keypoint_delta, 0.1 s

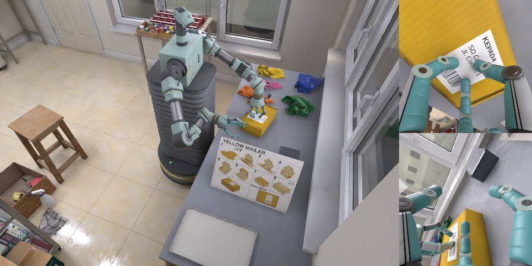R 219 1147 1056, 91 14 -38, -11 99 8, 82, tips 0 -49 147, 42 24 147, -42 24 147. L 343 1195 1220, 9 99 -5, 81 -10 -57, 30, tips 0 24 146, 23 -7 146, -19 -11 146. Base. Camera 2036, -2 75 67, 100 3 0

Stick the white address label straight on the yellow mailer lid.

R500500500501496499499505500t500500500i500500500m500500500 L472504520501501498494501503t500500500i502496501m497497501 B500500500
